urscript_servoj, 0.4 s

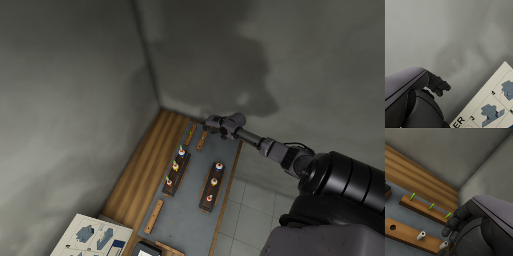R joints -9 34 77 49 -29 -19, 405 -509 96, 8 0 -100, 100 4 8, 21, tips 15 29 124, 22 65 125, 5 65 125, -11 40 66, -27 38 59. L joints 3 26 131 21 -94 17, 450 340 395, 0 0 -100, -100 0 0, 96, tips 15 12 123, 26 -105 124, 5 -106 125, -16 -106 122, -40 -102 103. Torso joints 751. Base. Head -54 60. Camera 199 -54 987, 29 -40 -87, -81 -58 0
servoj([-0.1656, 0.5875, 1.3419, 0.8557, -0.5087, -0.3318]) # right
rq_move(201) # right
set_thumb([0.015, 0.029, 0.124]) # right
set_index([0.022, 0.065, 0.125]) # right
set_middle([0.005, 0.065, 0.125]) # right
set_ring([-0.011, 0.040, 0.066]) # right
set_little([-0.027, 0.038, 0.059]) # right
servoj([0.0517, 0.4516, 2.2842, 0.3701, -1.6355, 0.2898]) # left
rq_move(0) # left
set_thumb([0.015, 0.012, 0.123]) # left
set_index([0.026, -0.105, 0.124]) # left
set_middle([0.005, -0.106, 0.125]) # left
set_ring([-0.016, -0.106, 0.122]) # left
set_little([-0.040, -0.102, 0.103]) # left
set_torso([0.751])
set_base([0.000, 0.000, 0.0000])
set_head([-0.9480, 1.0520])

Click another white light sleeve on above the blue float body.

servoj([-0.0122, 0.5847, 1.1238, 1.0799, -0.5288, -0.6454]) # right
rq_move(199) # right
set_index([0.022, 0.065, 0.126]) # right
set_ring([-0.011, 0.040, 0.065]) # right
servoj([0.0517, 0.4524, 2.2841, 0.3714, -1.6353, 0.2907]) # left
set_base([0.000, 0.000, 0.0002])
